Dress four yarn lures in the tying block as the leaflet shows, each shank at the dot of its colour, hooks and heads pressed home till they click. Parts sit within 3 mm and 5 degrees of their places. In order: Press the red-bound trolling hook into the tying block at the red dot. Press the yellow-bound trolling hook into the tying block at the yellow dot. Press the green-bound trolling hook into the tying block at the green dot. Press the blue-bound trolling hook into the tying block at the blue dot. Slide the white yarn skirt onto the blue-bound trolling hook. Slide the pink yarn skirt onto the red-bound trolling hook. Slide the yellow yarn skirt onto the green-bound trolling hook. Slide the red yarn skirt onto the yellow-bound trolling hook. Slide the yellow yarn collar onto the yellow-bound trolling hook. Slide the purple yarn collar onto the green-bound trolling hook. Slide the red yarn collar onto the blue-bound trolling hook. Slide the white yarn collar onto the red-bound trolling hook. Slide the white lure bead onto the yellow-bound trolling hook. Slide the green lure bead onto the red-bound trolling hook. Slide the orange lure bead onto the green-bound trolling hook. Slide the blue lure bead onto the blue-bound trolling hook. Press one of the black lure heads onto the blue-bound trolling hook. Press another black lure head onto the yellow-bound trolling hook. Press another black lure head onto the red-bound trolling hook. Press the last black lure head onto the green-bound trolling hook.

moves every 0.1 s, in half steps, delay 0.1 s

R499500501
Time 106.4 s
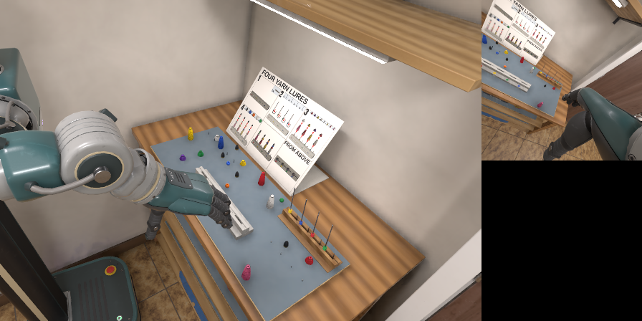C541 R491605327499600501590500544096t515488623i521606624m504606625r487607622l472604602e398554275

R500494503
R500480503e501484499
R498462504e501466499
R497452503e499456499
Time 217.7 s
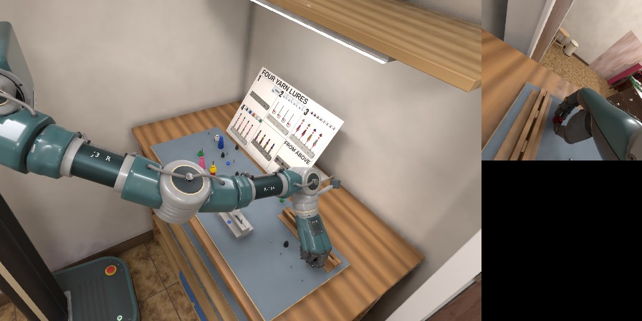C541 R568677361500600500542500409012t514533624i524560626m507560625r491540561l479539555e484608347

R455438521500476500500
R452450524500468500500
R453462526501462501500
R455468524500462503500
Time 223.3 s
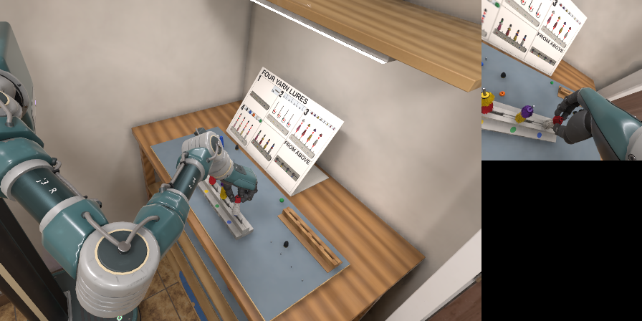C541 R516657390500600498594500533012t514532624i525559626m506559625r490541561l478540555e471597302

R497498500t501500500i499500500m500499500
Rt500499500i500501500m500501500
Rt500498500i500502500m500502500
Rt500498500i500502500m500503500
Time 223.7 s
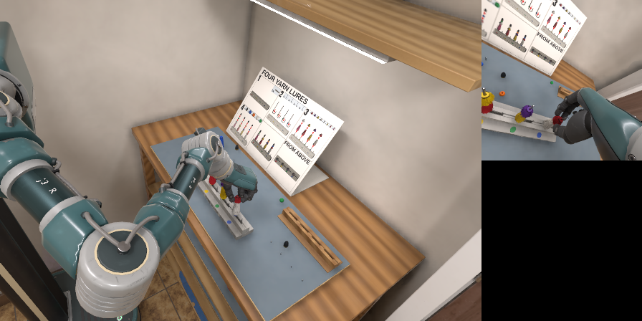C541 R516656390500600498594500533015t515531625i524561626m506560625r490541561l478540555e471597301

Rt500497500i500503500m500504500
Rt500492500i500509500m500509500r500500502l500500502
R497496503t500491500i500511500m500511500
R497482503r500500502
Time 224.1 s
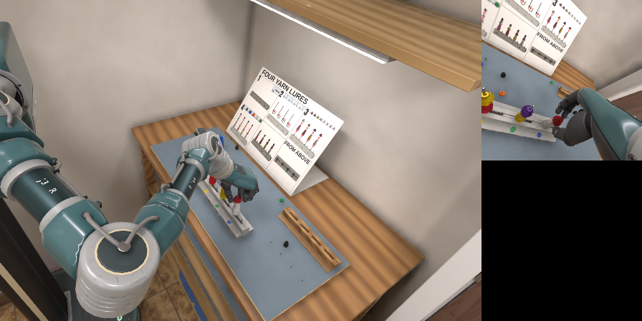C541 R516657390500600498594500533027t514525625i524567626m506567625r490541562l478540556e471597301

R495466507r500500502l500500502
R493446522m501501500r500500502
R489434542501496499500r500500502
R483442571500486500500r500500502l501500501e531490544
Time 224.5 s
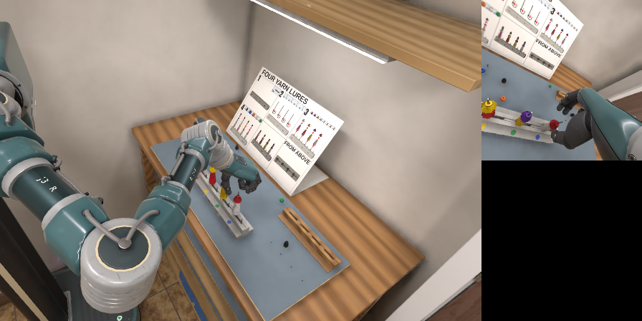C541 R515648393500600499594500533038t514520625i524573626m506573625r490541564l478540558e472596302

R479460591500474500500e536492559
R479482599500466500500r500499501l501499501
R479498597500464500500
R479506591500464500500
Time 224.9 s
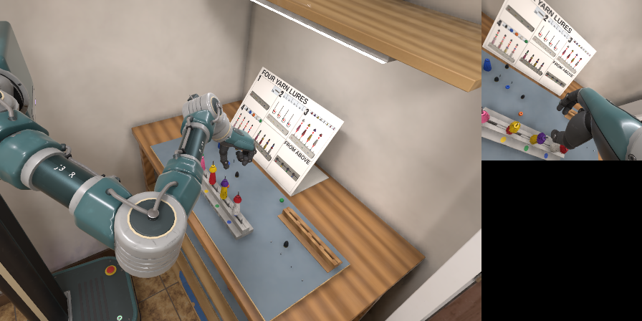C541 R512642411501600499586500551038t514520625i524573626m507573625r490540566l479540559e479595314

R481506584500464500500
R481508581501464499500
R483508580501464499500
R483508577500464500500
